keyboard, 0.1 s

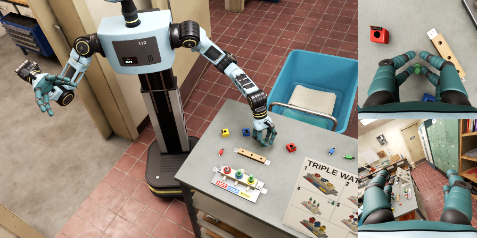R -528 671 753, 73 7 -68, -65 35 -67, 112, tips 19 -66 131, 19 66 131, -19 66 131, -19 -66 131. L 234 1151 826, 17 91 -38, -91 0 -41, 7, tips 19 12 131, 19 -12 131, -19 -14 131, -19 14 131. Base. Camera 2080, -11 75 66, 99 15 0

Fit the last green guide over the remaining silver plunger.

L> x7 thumb 0 -4 -2 index 0 6 -3 middle 0 6 -3 ring 0 -6 -3
